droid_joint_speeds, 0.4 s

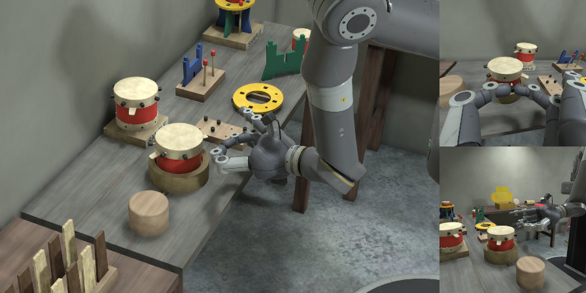R joints -40 61 -13 136 72 -95 138, 580 49 109, 94 -26 -23, -26 -96 2, 3, tips 0 -15 157, 30 105 172, 0 12 159, -30 103 174. Torso joints 685. Camera 208 1260 1021, 24 -78 -58, -95 -32 3

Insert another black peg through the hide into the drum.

[-0.11, 0.23, -0.02, -0.19, 0.31, -0.23, 0.18, 1.00, 0.000, 0.000, 0.000, 0.000, 0.000, 0.000, 0.000, 0.000, 0.000, 0.000, 0.000, 0.000, 0.000]
